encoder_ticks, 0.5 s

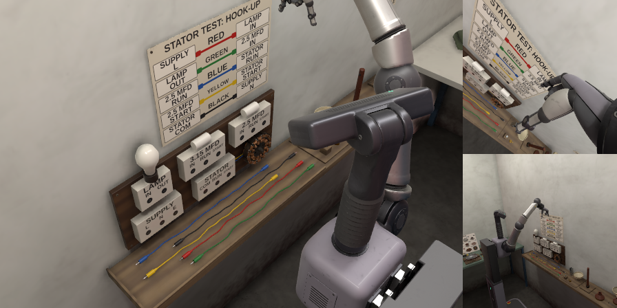R joints 166 25 23 38 -34 -94 -7, 455 -308 650, 0 0 -100, 100 0 0, 60, tips 13 -11 103, 13 88 104, 5 37 62, -9 34 56. Torso joints 822. Base. Camera -167 515 1181, 52 -50 -70, -70 -71 -1
3939,2338,2312,2484,1664,976,1972,60,13,-11,103,13,88,104,5,37,62,-9,34,56,822,0,0,2048

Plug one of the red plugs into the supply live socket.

3905,2432,2570,2552,1432,943,2064,47,13,0,101,13,77,100,5,37,62,-9,34,56,822,0,0,2048
